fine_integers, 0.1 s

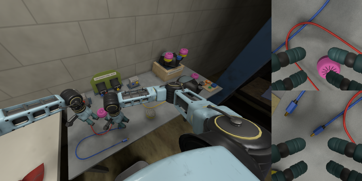R 387 -55 124, 0 0 -100, 78 62 0, 25, tips 19 -21 109, 19 21 109, -19 20 109, -19 -21 109. L 479 93 136, -1 0 -100, 80 61 0, 25, tips 19 21 109, 19 -21 109, -19 -21 109, -19 20 109. Base. Camera 125 -38 672, 60 -33 -73, -47 -88 0
38733,-5485,12373,13661,28248,48,2520,1862,-2055,10902,1857,2085,10898,-1857,2044,10914,-1857,-2061,10902,47887,9339,13564,-13926,-28093,18,2502,1853,2058,10873,1857,-2064,10889,-1857,-2063,10878,-1857,2044,10864,0,0,0

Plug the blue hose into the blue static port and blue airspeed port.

34359,-3793,8803,19410,24660,18,2563,1862,-2050,10908,1857,2077,10908,-1857,2121,10934,-1857,-2047,10903,47745,5659,11374,-20635,-23713,14,2489,1853,2052,10879,1857,-2137,10904,-1857,-2140,10894,-1857,2104,10856,15,-1,1
